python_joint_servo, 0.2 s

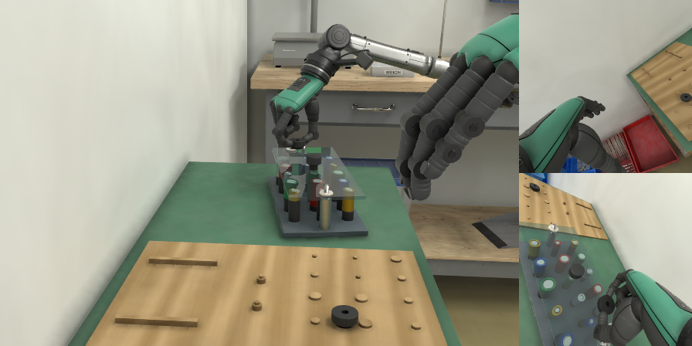R joints 58 77 -30 88 100 -74 -34, 544 -428 911, 0 0 -100, 78 62 0, 16, tips 17 25 107, 17 67 108, 7 45 63, -10 43 56, -22 42 51. L joints 108 79 -52 122 88 -99 41, 440 295 1094, 0 1 -100, -100 1 0, 96, tips 15 12 123, 21 -106 124, 4 -106 125, -13 -107 122, -28 -104 102. Torso joints 161. Base. Camera 603 702 1227, 1 -95 -31, -100 -1 1
right.servo_j([1.011, 1.338, -0.524, 1.537, 1.742, -1.287, -0.591])
right.gripper.move(0.016)
right.move_thumb(0.017, 0.025, 0.107)
right.move_index(0.017, 0.067, 0.108)
right.move_middle(0.007, 0.045, 0.063)
right.move_ring(-0.010, 0.043, 0.056)
right.move_little(-0.022, 0.042, 0.051)
left.servo_j([1.888, 1.372, -0.908, 2.137, 1.540, -1.721, 0.717])
left.gripper.move(0.096)
left.move_thumb(0.015, 0.012, 0.123)
left.move_index(0.021, -0.106, 0.124)
left.move_middle(0.004, -0.106, 0.125)
left.move_ring(-0.013, -0.107, 0.122)
left.move_little(-0.028, -0.104, 0.102)
torso.move(0.161)
base.move(0.000, 0.000, 0.000)

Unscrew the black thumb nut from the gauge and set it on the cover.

right.servo_j([0.968, 1.385, -0.534, 1.635, 1.678, -1.177, -0.394])
right.gripper.move(0.001)
right.move_thumb(0.017, 0.032, 0.104)
right.move_index(0.018, 0.059, 0.104)
right.move_ring(-0.011, 0.042, 0.056)
left.servo_j([1.888, 1.373, -0.907, 2.137, 1.540, -1.721, 0.717])
